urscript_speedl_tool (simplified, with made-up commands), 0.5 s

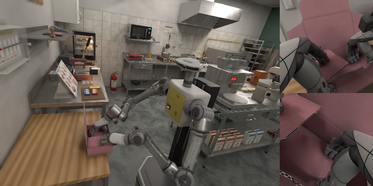R -206 767 867, 0 100 0, -94 -1 -33, 58, tips 12 13 133, 25 87 135, 6 87 135, -12 89 131. L -115 702 750, -44 82 37, 90 41 17, 61, tips 12 -12 134, 25 -87 135, 7 -91 135, -13 -87 130. Base. Camera 785, 5 40 91, 99 -13 0

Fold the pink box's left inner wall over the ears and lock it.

right: speedl(in_tool([-0.001, 0.000, 0.000, 0.00, 0.00, 0.00]), a=5)
right: rq_move(112)
right: set_thumb([0.000, 0.000, 0.000])
right: set_index([0.000, 0.000, 0.000])
right: set_middle([0.000, 0.000, 0.000])
right: set_ring([0.000, 0.000, 0.000])
left: speedl(in_tool([-0.001, 0.018, 0.007, -0.33, -0.10, 0.63]), a=5)
left: rq_move(103)
left: set_thumb([0.000, 0.005, 0.000])
left: set_index([0.000, -0.006, 0.000])
left: set_middle([0.000, -0.002, 0.000])
left: set_ring([0.000, -0.005, 0.001])
set_base([0.000, 0.000, 0.000])
